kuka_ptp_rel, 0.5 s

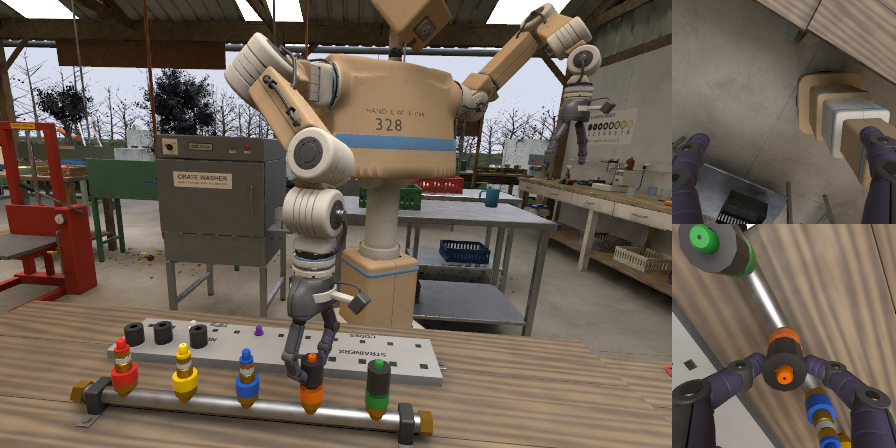R joints 87 35 -133 66 -47 14 -172, 435 -404 951, 0 0 -100, 50 -87 0, 30, tips 0 -23 145, 0 23 146. L joints -16 144 19 126 -51 36 -114, 303 360 1261, 0 0 -100, 0 -100 0, 126, tips 0 75 146, 0 -74 147. Torso joints 701. Base. Camera 848 -580 1275, -87 44 -23, 44 90 4

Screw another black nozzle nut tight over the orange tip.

R: PTP_REL {A1 -1.85, A2 0.78, A3 4.56, A4 -1.25, A5 -3.19, A6 -1.57, A7 13.89}
R: GRIP(12.9)
R: SET_thumb({thumb_x 0.0, thumb_y 0.0, thumb_z 0.6})
R: SET_index({index_x 0.0, index_y 0.3, index_z 1.1})
